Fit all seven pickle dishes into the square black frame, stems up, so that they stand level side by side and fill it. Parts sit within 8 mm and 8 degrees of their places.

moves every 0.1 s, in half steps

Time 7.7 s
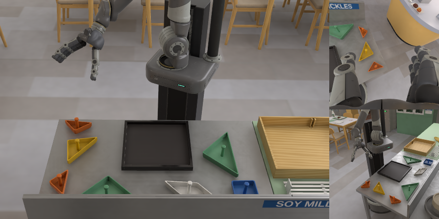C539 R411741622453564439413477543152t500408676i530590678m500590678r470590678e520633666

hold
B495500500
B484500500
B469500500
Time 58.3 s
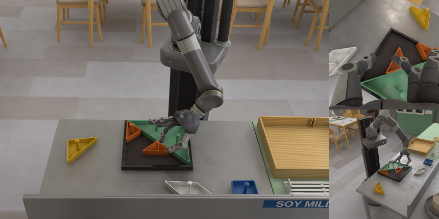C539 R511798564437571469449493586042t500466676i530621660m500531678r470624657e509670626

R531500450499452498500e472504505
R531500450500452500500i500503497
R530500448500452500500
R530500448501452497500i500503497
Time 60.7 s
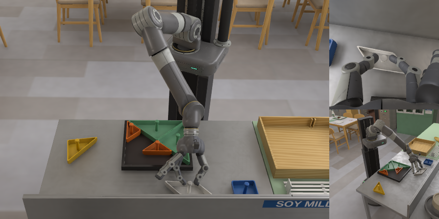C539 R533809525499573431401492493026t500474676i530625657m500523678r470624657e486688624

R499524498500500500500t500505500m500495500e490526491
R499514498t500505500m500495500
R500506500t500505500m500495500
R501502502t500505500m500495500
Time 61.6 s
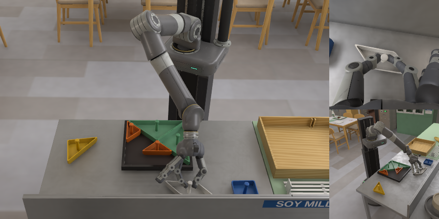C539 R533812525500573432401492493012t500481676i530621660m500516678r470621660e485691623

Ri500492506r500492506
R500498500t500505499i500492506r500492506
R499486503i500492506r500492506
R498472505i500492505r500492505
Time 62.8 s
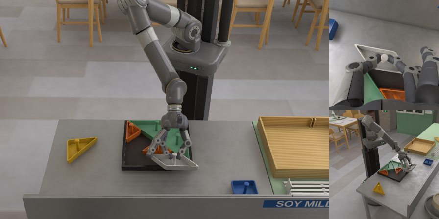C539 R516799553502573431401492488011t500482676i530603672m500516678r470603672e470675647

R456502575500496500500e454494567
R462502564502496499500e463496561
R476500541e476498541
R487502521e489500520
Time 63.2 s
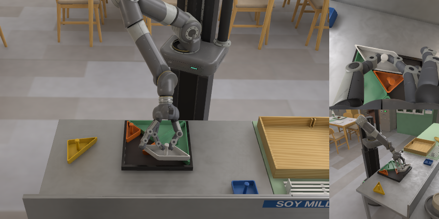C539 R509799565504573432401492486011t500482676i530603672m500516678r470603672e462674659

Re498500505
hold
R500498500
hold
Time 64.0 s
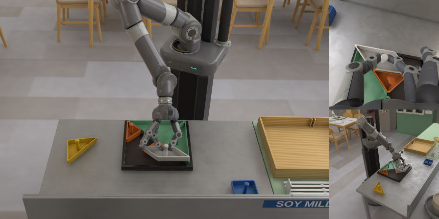C539 R509802565504573432401492486010t500482676i530603672m500516678r470603672e461676659

R497526499
R500526500
R501524502
R501520502
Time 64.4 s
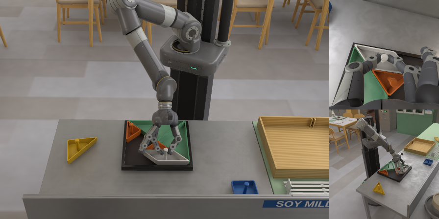C539 R509808565504574433401492486010t500482676i530603672m500516678r470603672e459681656

R500514500
R499508498
R500504500
hold
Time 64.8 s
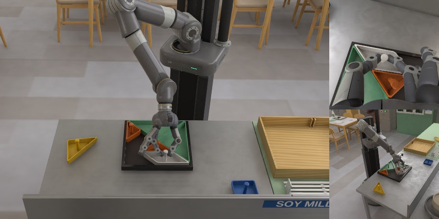C539 R509809565504574433401492486010t500482676i530603672m500516678r470603672e458683655

hold
hold
R500500500497502499500t500502499m500496499
Rt500499500m500499500
R498500501497500499500t500498500m500502500
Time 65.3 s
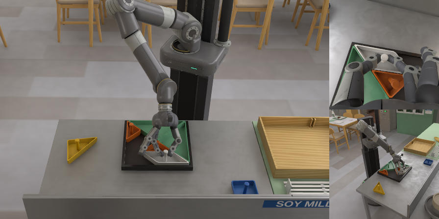C539 R509809565503573432401492487012t500481676i530603672m500516679r470603672e457684655

Rt500497500m500503500
Rt500496500m500504500
Rt500493500i500506496m500508500r500506496
Ri500513491r500513491
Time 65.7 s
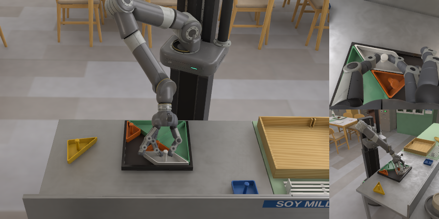C539 R508809565504573431401492486018t500478676i530604672m500519679r470603672e456685656

Ri500516489r500516489
R500494500t500496500i500513491m500504500r500513491
R502480499503500501500t500493500i500509493m500507500r500509493
R503464501i500505496r500505495
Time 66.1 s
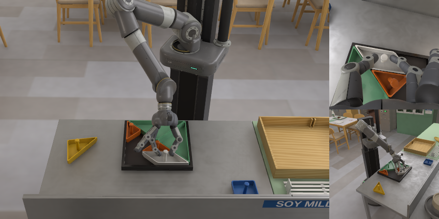C539 R508808565504573432401492486033t500471676i530621660m500527679r470621660e458682656

R506450498i500503497r500503497
R517448493501504502500i500502498
R542458482500510500500r500502499
R569474469500516500500
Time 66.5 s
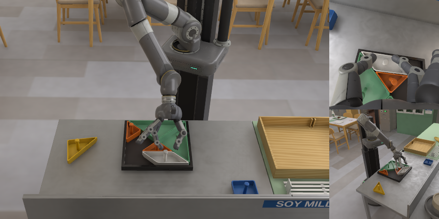C539 R511798564502573432401492489041t500467676i530624657m500531679r470624657e467671656

R584490458500520500500e572494420
R594498456500522500500e579508408
R598500454501524502500e586514410
R598500454501524502500
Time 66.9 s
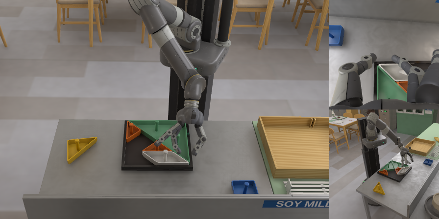C539 R530796555492573433400493504041t500467676i530624657m500531679r470625657e484672637

R598500454500522500500
R596500455500522500500e595524432
R596500455500522500500e595532438
R597502457500524500500e600536445
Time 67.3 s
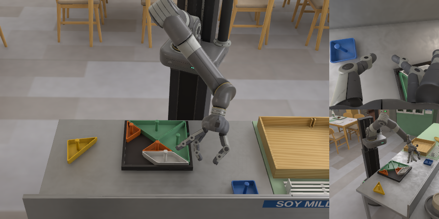C539 R551796545480574435403492522041t500467676i530624657m500531679r470625657e506677621

R599502456498524501500e596542451
R598504454498522501500
R596510455500522500500
R594512456500522500500e600558469
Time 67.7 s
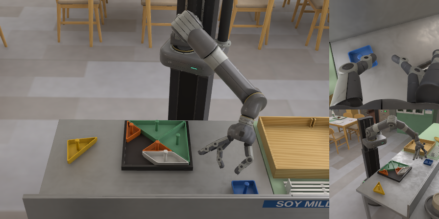C539 R573797535468573440408492539041t500467676i530624657m500531679r470625657e528687612

R588512461498520501500e592562476
R568512467498516501500
R543508480497508499500
R519502490497504499500
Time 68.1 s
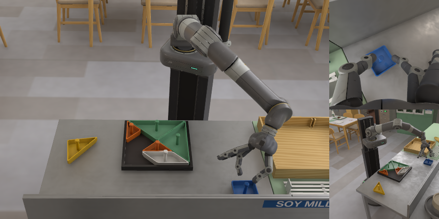C539 R591800526460573445415492552041t500467676i530624657m500531679r470625657e545699608

R503500497
hold
R500500500
hold
hold
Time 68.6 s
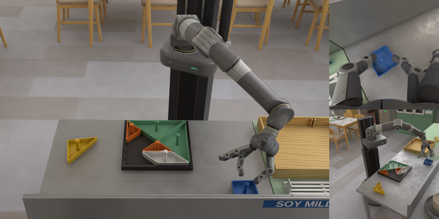C539 R591800526459573445415492553041t500467676i530624657m500531679r470625657e546700608

R497508499t500503500m500496500
R496520495t500505500m500494500
R495530493t500505500m500494500
R496536495t500505500m500494500
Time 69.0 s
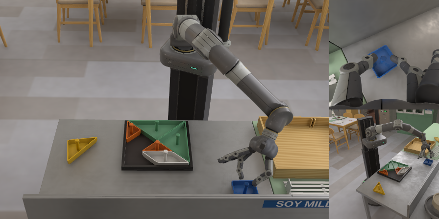C539 R591803525459573445415492553035t500469676i530624657m500528679r470625657e547702607

R498536496t500505500m500494500
R498532496502498499500t500505500m500494500
R497522499t500505500m500494500
R496514502500500500500t500505500m500494500
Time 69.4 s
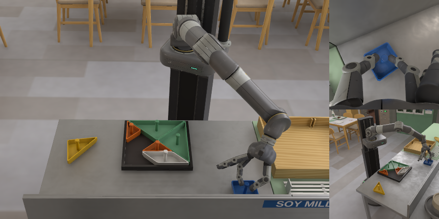C539 R590811524460574446415492552021t500476676i530624657m500520679r470625657e548706606

R498506501t500505500m500493499
Rt500505500m500493499
Rt500505500m500494499
Rt500502499i500499501m500496498r500499501
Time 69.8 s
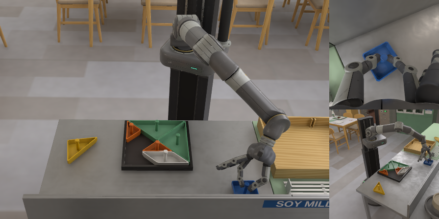C539 R590812524460573445415492552012t500480676i530624657m500515679r470625657e548707606

Rt500503498i500494505m500494497r500496504
Ri500493506r500493506
Rt500505499i500492506m500493498r500493506
Rt500506499i500492506r500494505
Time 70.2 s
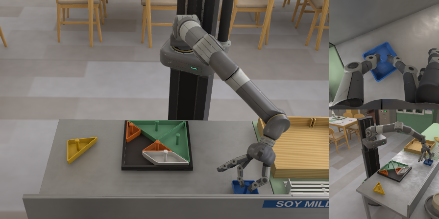C539 R590812524460573445415492552011t500480676i530618662m500514678r470619662e548707606

Ri500492506m500493498r500495504
Ri500492505
R500494500i500492505m500492497r500497502
R498482501i500493504e491494499
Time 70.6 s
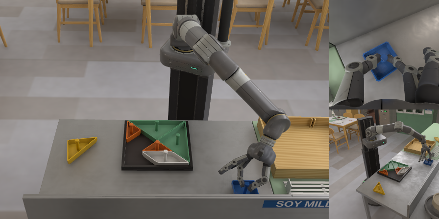C539 R590811524460573445415492552011t500481676i530607670m500515678r470613666e548707606

R490466507500498500500i500495503r500498501
R476452515500496500500t500505498r500496502
R459438526500492500500r500495503
R438432539500488500500r500494503
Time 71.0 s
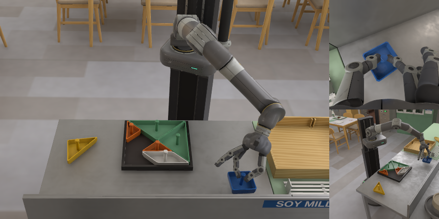C539 R585802527462573444413492549010t500481676i530604672m500515678r470609669e540697608

R424436547500486500500r500494503e413414535
R421442549502486499500e409422541
R419456549502486499500e414430547
R419474549501484502500e421440549
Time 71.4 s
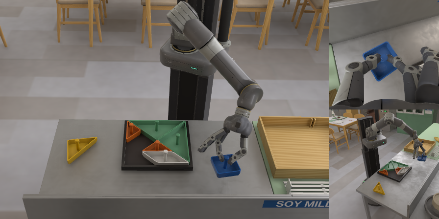C539 R569789538469573439408493539010t500481676i530603672m500515678r470604671e521679617

R419488549501484502500e424452547
R418494548502486499500e427460548
R420498547502486499500e430464551
R419500549500484500500e432468555
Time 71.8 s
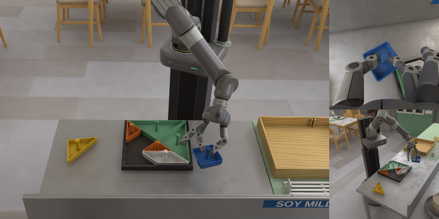C539 R549787550477573436404493526010t500481676i530603672m500515678r470604671e504669628

R419500549500484500500e431472557
R421500549500486500500e432476561
R421500549500486500500e435478567
R421500549502484499500e435480573
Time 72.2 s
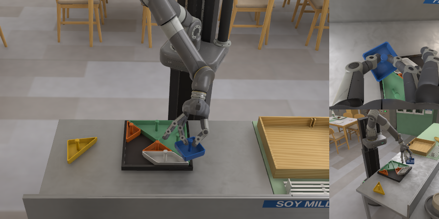C539 R531788561485573433401493514010t500481676i530603672m500515678r470604671e489663642

R418500548501484502500e438482578
R418500548500484500500e439488582
R421500549500484500500e441490588
R419500549500486500500e445494591
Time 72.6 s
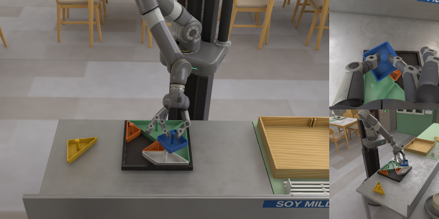C539 R513788572493573432400492501010t500481676i530603672m500515678r470604671e476660660

R421500549500486500500e447500596
R420500547500484500500
R418502548500484500500
R418504548499484498500
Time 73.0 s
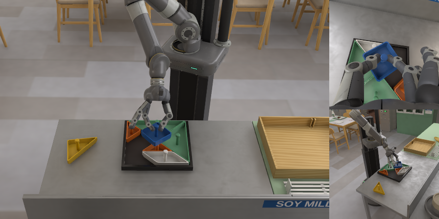C539 R496788583501573432401492489010t500481676i530603672m500515678r470604671e465661682

R424512545499486498500
R431524542500488500500
R448536531500490500500
R470540517500494500500
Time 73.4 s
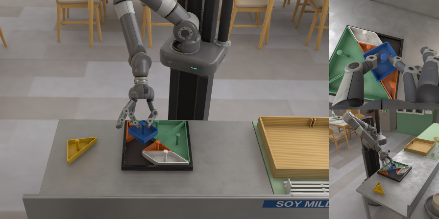C539 R483793590507573432402492481010t500481676i530603672m500515678r470604671e456668699

R486538508
R494528502
R500516500
hold
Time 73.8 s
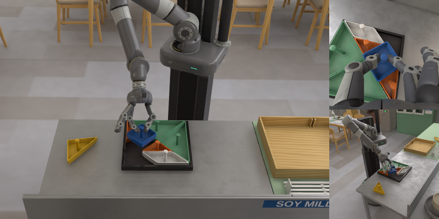C539 R482800591508573432402492480010t500481676i530603672m500515678r470604671e452675699

hold
R500500500
R500500500
R500502500
R499508498
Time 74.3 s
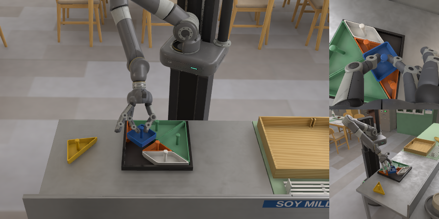C539 R482800591508573432402492480010t500481676i530603672m500515678r470604671e451675699

R499516498
R497524499
R498528501501500502500
R500528500
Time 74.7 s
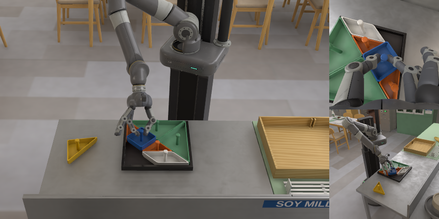C539 R481804591508573432402492480010t500481676i530603672m500515678r470604671e448680697

R500524500
R500518500
R501510502
R500506500
